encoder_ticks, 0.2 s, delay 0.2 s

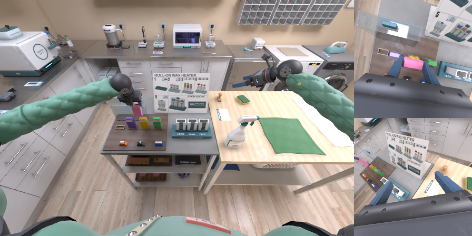R joints 36 63 -30 114 -97 54 -9, 784 -334 1262, 54 59 -60, 71 -71 -6, 110. L joints 58 56 -66 122 -128 85 62, 719 253 1150, 40 1 -92, 2 -100 0, 50. Torso joints 914. Base. Camera 143 0 1672, 67 1 -74, 2 -100 0
2454,2760,1702,3342,950,2660,1945,110,2702,2685,1302,3441,593,3020,2756,50,914,0,0,2048

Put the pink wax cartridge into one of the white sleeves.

2453,2761,1702,3342,950,2660,1945,110,2718,2557,1281,3434,552,3104,2834,38,914,0,0,2048
